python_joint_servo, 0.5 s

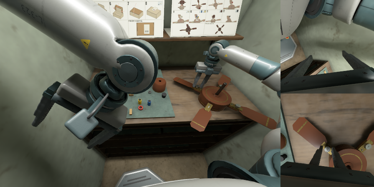R joints 73 68 -68 94 -96 96 46, 575 -517 72, 0 0 -100, -37 -93 0, 38. L joints 130 4 -96 136 -40 102 -79, 276 147 290, 2 71 -70, 30 67 68, 128. Torso joints 711. Base. Camera 133 -18 556, 67 -13 -73, -19 -98 0
right.servo_j([1.270, 1.187, -1.193, 1.643, -1.674, 1.673, 0.811])
right.gripper.move(0.038)
left.servo_j([2.268, 0.075, -1.672, 2.366, -0.694, 1.776, -1.384])
left.gripper.move(0.128)
torso.move(0.711)
base.move(0.000, 0.000, 0.000)

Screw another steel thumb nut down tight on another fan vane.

right.servo_j([1.309, 1.189, -1.245, 1.643, -1.661, 1.663, -0.477])
left.servo_j([2.269, 0.076, -1.671, 2.366, -0.692, 1.778, -1.385])
